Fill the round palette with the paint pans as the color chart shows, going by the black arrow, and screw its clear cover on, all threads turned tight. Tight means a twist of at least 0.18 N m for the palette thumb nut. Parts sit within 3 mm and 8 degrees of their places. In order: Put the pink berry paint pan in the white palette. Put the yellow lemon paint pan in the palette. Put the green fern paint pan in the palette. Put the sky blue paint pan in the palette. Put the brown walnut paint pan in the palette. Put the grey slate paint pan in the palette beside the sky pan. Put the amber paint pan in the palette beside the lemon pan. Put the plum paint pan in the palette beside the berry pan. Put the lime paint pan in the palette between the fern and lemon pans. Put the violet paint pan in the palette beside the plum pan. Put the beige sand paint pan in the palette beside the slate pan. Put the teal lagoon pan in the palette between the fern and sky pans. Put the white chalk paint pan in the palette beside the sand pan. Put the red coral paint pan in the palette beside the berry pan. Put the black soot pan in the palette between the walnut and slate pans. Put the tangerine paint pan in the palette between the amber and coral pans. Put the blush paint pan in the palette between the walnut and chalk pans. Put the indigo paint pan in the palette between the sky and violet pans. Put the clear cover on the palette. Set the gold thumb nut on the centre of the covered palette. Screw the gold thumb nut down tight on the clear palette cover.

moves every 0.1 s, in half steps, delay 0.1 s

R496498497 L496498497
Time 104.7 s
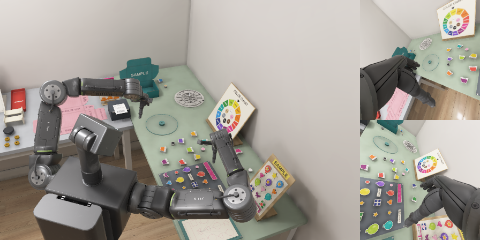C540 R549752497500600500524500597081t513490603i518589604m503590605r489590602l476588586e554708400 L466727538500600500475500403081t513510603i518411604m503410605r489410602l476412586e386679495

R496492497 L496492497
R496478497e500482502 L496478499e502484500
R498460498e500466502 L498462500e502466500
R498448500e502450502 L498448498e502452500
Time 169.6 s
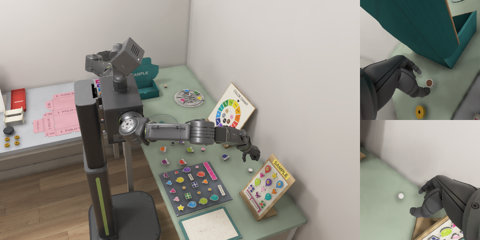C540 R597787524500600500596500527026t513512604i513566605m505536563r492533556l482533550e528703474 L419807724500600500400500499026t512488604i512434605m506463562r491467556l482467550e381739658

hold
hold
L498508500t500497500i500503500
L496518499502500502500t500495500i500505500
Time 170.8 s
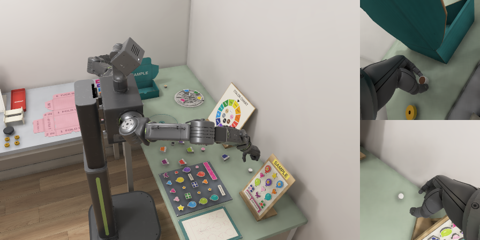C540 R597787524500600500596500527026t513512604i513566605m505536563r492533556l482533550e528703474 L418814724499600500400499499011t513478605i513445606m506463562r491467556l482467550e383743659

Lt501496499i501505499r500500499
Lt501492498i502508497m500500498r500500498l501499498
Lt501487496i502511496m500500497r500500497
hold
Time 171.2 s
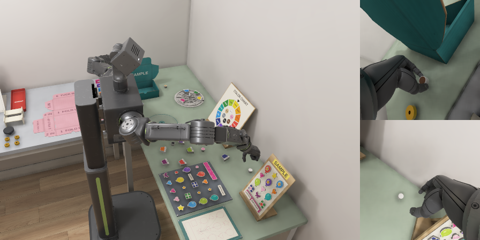C540 R597787524500600500596500527026t513512604i513566605m505536563r492533556l482533550e528703474 L418814724499600500400499499010t513477605i513447605m506463561r491467554l482467549e383743659

L498488498t501487496i501512496m500500497r500500498l500500498
L500470498r500500498
L504442501m500500497r500500498l500500498
L511410504
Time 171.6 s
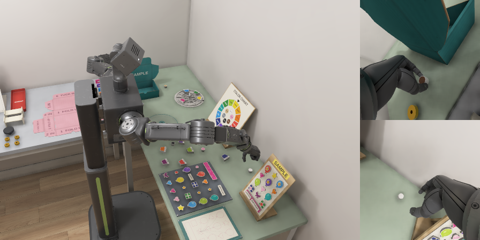C540 R597787524500600500596500527026t513512604i513566605m505536563r492533556l482533550e528703474 L418812724499600500400499499009t513476604i513447605m506463558r492467552l482467547e383742659

L517380508m500500497r500500498l501499498
L525360509500498498500
L531350510
L532344511m500500498r500499498l500500498e500436508
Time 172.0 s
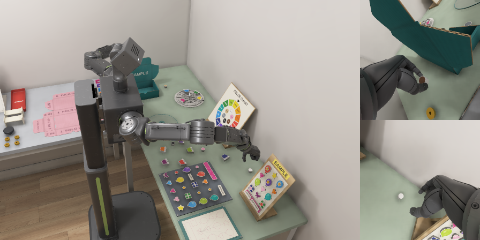C540 R597787524500600500596500527026t513512604i513566605m505536563r492533556l482533550e528703474 L421793725500600501400500498009t513476604i513447605m506463555r492467550l482466545e380735658

L537344508e512424513
L544344505e518414512
L556350497498502500500e524416511
L568358487498506500500m500499499r500499499l500499499e531416510
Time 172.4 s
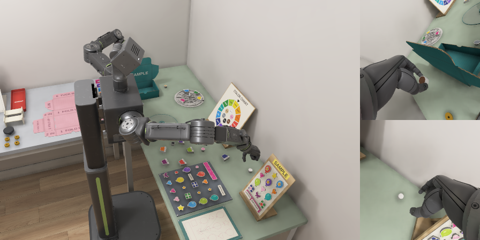C540 R597787524500600500596500527026t513512604i513566605m505536563r492533556l482533550e528703475 L427768727500600501400500498009t513476604i513447605m506463553r492466548l482466543e380723659

L588378471500510500500
L606406450500514500500
L620442433500518498500e521462506
L626480422498522498500e523474509
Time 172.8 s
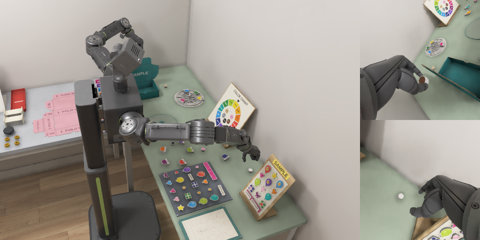C540 R597787524500600500596500527026t513512604i513566605m505536563r492533556l482533550e528703475 L442749723499600501400499503009t513476604i513447605m506462552r492465547l482465542e385712661

L628512416498524498500
L626536414498524498500
L625554418500524498500
L624566423500526498500
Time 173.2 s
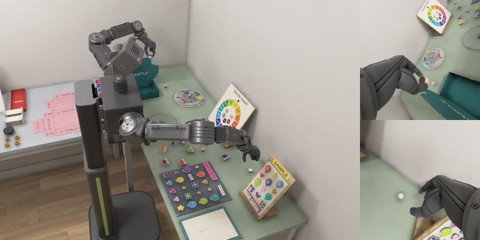C540 R597787524500600500596500527026t513512604i513566605m505536563r492533556l482533550e528703475 L463751710499600500401499516009t513476604i513447605m506462552r492465547l482465542e389709663

L622578431500528498500
L621584437498528498500
L618590443498528498500
L615596448500530498500
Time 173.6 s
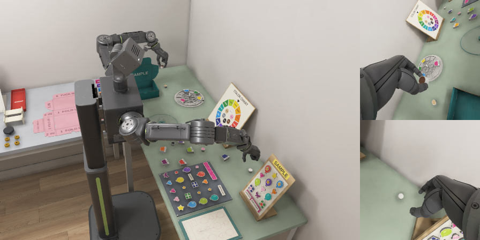C540 R597787524500600500596500527026t513512604i513566605m505536563r492533556l482533550e528703474 L483764700499600500405499531009t513476604i513447605m506462552r492465547l482465542e398714669

L612600454500532498500
L609604457500532500500
L606608461500534500500
L603612464502536498500
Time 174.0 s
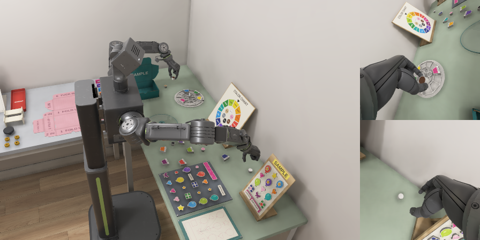C540 R597787524500600500596500527026t513512604i513566605m505536563r492533556l482533550e528703474 L501780693499600500412500547009t513476604i513447605m506462552r492465547l482465542e413725675

L596614469502536498500
L590614471502534498500
L572604476502528498500
L548590483502520498500
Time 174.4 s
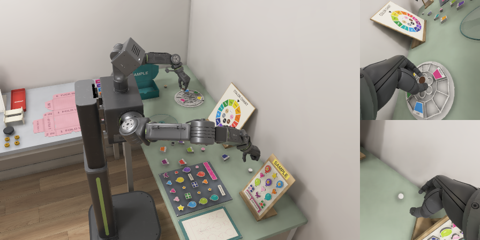C540 R597787524500600500596500527026t513512604i513566605m505536563r492533556l482533550e528703474 L517799688500600500423500564009t513476604i513447605m506462552r492465547l482465542e432740676

L525564489
L509536494
hold
hold
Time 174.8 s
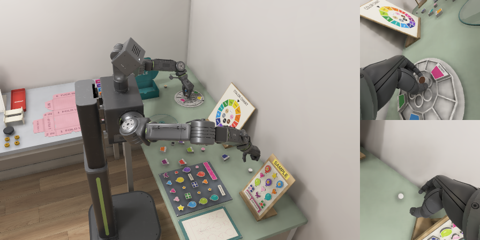C540 R597787524500600500596500527026t513512604i513566605m505536563r492533556l482533550e528703474 L522809687500600500427500569009t513476604i513447605m506462552r492465547l482465542e442747673

L498500500500500500500
hold
hold
hold
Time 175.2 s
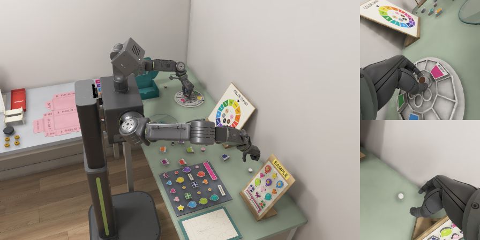C540 R597787524500600500596500527026t513512604i513566605m505536563r492533556l482533550e528703474 L522810687500600500427500569009t513476604i513447605m506462552r492465547l482465542e443748673

L499502496
L499506496
L499510496
L498512498
L498512498
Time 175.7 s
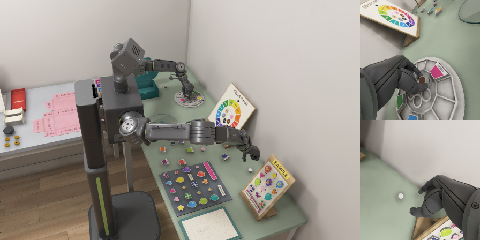C540 R597787524500600500596500527026t513512604i513566605m505536563r492533556l482533550e528703474 L522811686500600500427500569009t513476604i513447605m506462552r492465547l482465542e443748673

L498510498
hold
hold
hold
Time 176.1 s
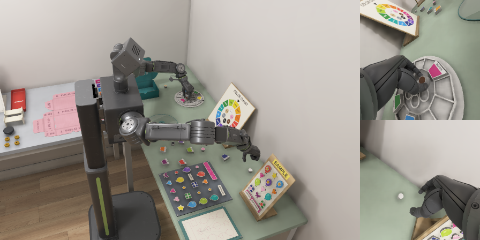C540 R597787524500600500596500527026t513512604i513566605m505536563r492533556l482533550e528703474 L522813686500600500427500569009t513476604i513447605m506462552r492465547l482465542e443749672

hold
Lt501494499i501506499
Lt501500500i500501500
Lt500501500i500499500
Lt500502500i500498500
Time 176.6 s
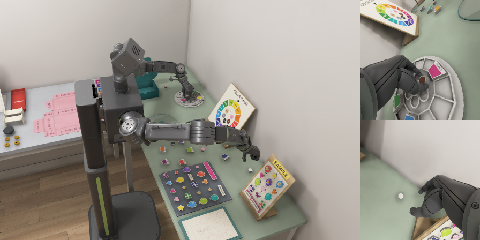C540 R597787524500600500596500527026t513512604i513566605m505536563r492533556l482533550e528703474 L522813686500600500427500569011t513477604i513447606m506462552r492465547l482465542e443749672

Lt499502500i500498500
Lt499503500i500497500
Lt499510500i500489500m500501504r500501503l500501503
Lt499513500i500485500m500501505
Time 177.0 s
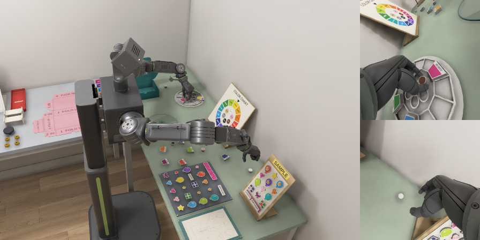C540 R597787524500600500596500527026t513512604i513566605m505536563r492533556l482533550e528703474 L522813686500600500427500569013t513479604i513445605m506462552r492465547l482465542e443749672

Lt499513500i500485499r500502504l500502505
Lt499509500i500490499m499500505r500500505l500501502
Lt500499500i499500500m499500505r500500504
Li500504501l500500501
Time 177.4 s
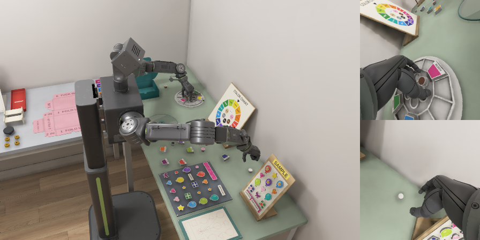C540 R597787524500600500596500527026t513512604i513566605m505536563r492533556l482533550e528703474 L522813686500600500427500569034t512493604i513429605m505463559r492466553l482467547e443749672

Lr500500502
Lt500497500
Li500501500m500501501l501500501
Lt500499500l501500502
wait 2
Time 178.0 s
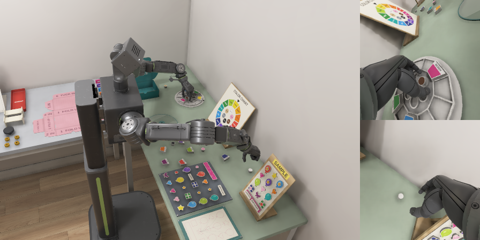C540 R597787524500600500596500527026t513512604i513566605m505536563r492533556l482533550e528703474 L522813686500600500427500569026t513488604i513434606m505464563r492466555l482467549e443749672

L498494498
L498490498
L498482498
L496476497
L494464499500498500500
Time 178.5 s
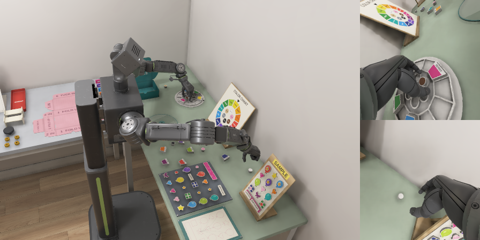C540 R597787524500600500596500527026t513512604i513566605m505536563r492533556l482533550e528703474 L522812686500600501427500569026t513488604i513434606m505464563r492466555l482467550e443749672

L488448498500496500500
L467436493500488500500
L431428486500476500500
L395434476500466500500
